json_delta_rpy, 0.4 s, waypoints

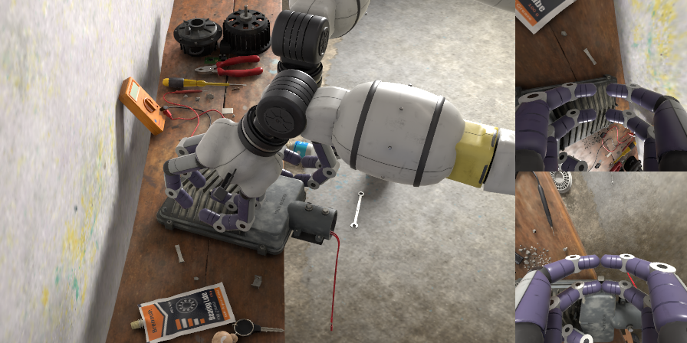R 920 -177 22, 0 0 -100, -79 61 0, 1, tips 29 -14 210, 29 12 210, -29 13 210, -29 -12 210. L 1142 -124 65, 42 -33 -84, 66 -52 53, 18, tips 29 22 211, 29 -22 211, -29 -22 211, -29 22 211. Camera 1302 826 1035, -21 -70 -68, -95 30 -2

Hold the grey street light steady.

{"right": {"position": {"x": -0.2, "y": -1.3, "z": -1.3}, "grip": 0.10, "thumb": {"thumb_x": 0.0, "thumb_y": -7.8, "thumb_z": 0.9}, "index": {"index_x": 0.0, "index_y": 11.0, "index_z": 0.0}, "middle": {"middle_x": 0.0, "middle_y": 10.9, "middle_z": 0.6}, "ring": {"ring_x": 0.0, "ring_y": -11.0, "ring_z": 1.0}}, "left": {"position": {"x": 15.5, "y": -11.9, "z": 5.1}, "rotation": {"roll": -2.4, "pitch": -3.2, "yaw": 0.2}, "thumb": {"thumb_x": 0.0, "thumb_y": 0.0, "thumb_z": -0.9}, "index": {"index_x": 0.0, "index_y": -0.6, "index_z": 0.1}, "middle": {"middle_x": 0.0, "middle_y": -0.7, "middle_z": 0.1}, "ring": {"ring_x": 0.0, "ring_y": 0.7, "ring_z": 0.1}}}
